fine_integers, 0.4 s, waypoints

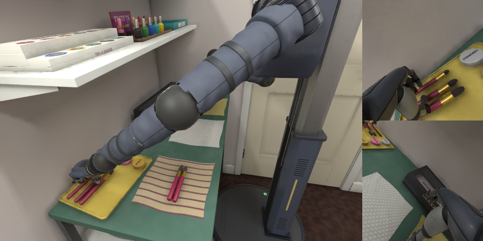R 384 -192 613, 0 0 -100, 99 16 0, 96, tips 15 -12 123, 21 106 124, 4 106 125, -13 107 122, -28 104 102. L 674 368 484, 24 -4 -97, -96 16 -24, 10, tips 17 -29 106, 17 -65 108, 7 -43 74, -10 -41 66, -21 -39 59. Base. Camera 184 770 1021, 24 -83 -50, -97 -25 -6
38436,-19227,61342,20290,23957,21,9600,1493,-1206,12305,2112,10568,12423,394,10635,12531,-1255,10672,12162,-2816,10438,10222,67372,36761,48421,-19278,22679,-2821,1007,1723,-2898,10612,1749,-6483,10772,655,-4328,7380,-958,-4060,6557,-2150,-3899,5936,0,0,0

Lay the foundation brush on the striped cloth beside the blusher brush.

38433,-19234,61346,20289,23956,21,9600,1492,-1200,12307,2112,10562,12425,393,10631,12533,-1256,10666,12164,-2816,10434,10224,67408,36885,47803,-19216,22623,-2769,1018,1720,-2840,10614,1736,-6471,10762,653,-4336,7398,-957,-4105,6497,-2062,-3888,5913,1,2,1
